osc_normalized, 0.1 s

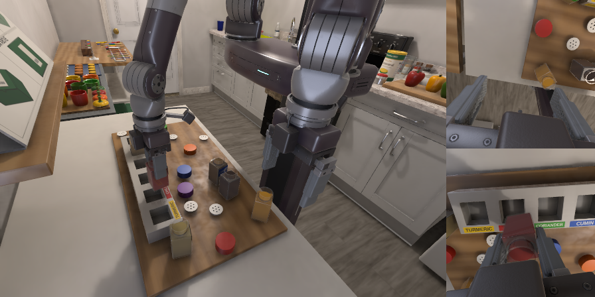R 449 79 129, 0 -1 -100, 12 -99 1, 43. L 267 330 234, 0 0 -100, 0 -100 0, 94. Base. Camera 525 525 495, -43 -71 -57, -88 47 7

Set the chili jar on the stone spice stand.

[0.026, 0.020, 0.000, 0.017, 0.007, -0.044, 0.25, 0.000, 0.000, 0.000, 0.000, 0.000, 0.000, -1.00, 0.000, 0.000, 0.000]
